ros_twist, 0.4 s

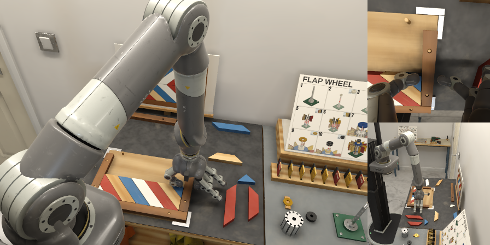R 481 -120 882, 1 -1 -100, 21 -98 1, 39, tips 0 -32 158, 30 123 158, 0 30 160, -30 116 164. Base. Camera -117 -325 1794, 68 26 -69, 38 -92 3

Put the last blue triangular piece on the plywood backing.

twist: {linear: {x: 0.023, y: -0.032, z: 0.055}, angular: {x: -0.02, y: 0.00, z: -0.19}}
gripper: {position: 0.038}
thumb: {thumb_x: 0.000, thumb_y: 0.000, thumb_z: 0.000}
index: {index_x: 0.000, index_y: 0.000, index_z: 0.000}
middle: {middle_x: 0.000, middle_y: 0.000, middle_z: 0.000}
ring: {ring_x: 0.000, ring_y: 0.011, ring_z: -0.009}
cmd_vel: {linear: {x: 0.000, y: 0.000}, angular: {z: 0.000}}
